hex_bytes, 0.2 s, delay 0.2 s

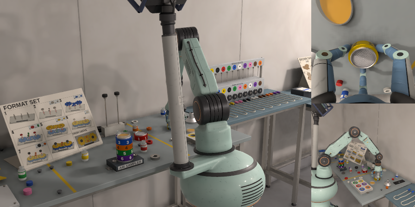R 86 671 1917, -1 100 0, -100 -1 -8, 69, tips 0 -42 147, 37 21 147, -37 21 147. Base. Camera 1539, -1 27 96, 100 2 0

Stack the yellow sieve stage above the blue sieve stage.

8028077AF800800800A52800800800800800800800800800800800800
